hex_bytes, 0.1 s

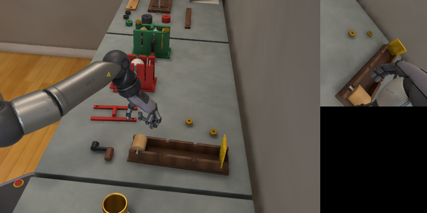R -33 601 660, -20 98 4, 97 21 -13, 57, tips 12 4 105, 20 74 105, 5 74 105, -9 34 55. Base. Camera 1515, 2 64 77, 100 -4 0

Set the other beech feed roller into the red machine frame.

7F480380E80080080048A800800800800800800800800800800800800800800800
